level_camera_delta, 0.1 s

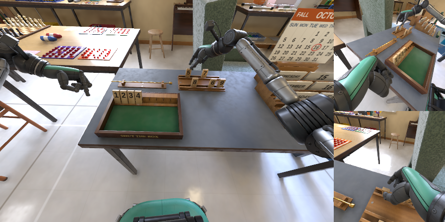R 137 297 563, -52 85 0, 2 1 100, 16, tips 15 25 124, 15 68 126, 6 43 74, -10 40 66, -22 39 59. L -308 303 329, 52 70 -49, -58 -13 -80, 0, tips 21 -44 81, 18 -48 125, 6 -43 74, -10 -40 66, -22 -39 60. Base. Head -5 33. Camera 387, 2 77 63, 100 -3 0

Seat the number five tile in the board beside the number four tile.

R500504500500500500499t500500500i500500500m500501500r500500500l500500500 L500500500t500500500i500500500m500500500r500500500l500500500 B500500500
